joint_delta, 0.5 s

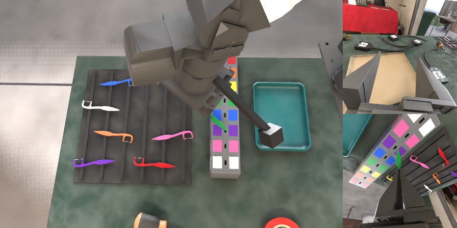R joints 10 3 111 58 98 50, 341 -239 72, 15 -11 -98, 65 76 1, 3. L joints -70 13 147 71 9 37, 270 371 135, 89 -45 -9, -46 -89 -3, 75. Camera 386 -32 582, 3 -38 -93, -100 7 -6

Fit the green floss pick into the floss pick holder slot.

R527447566522522729497
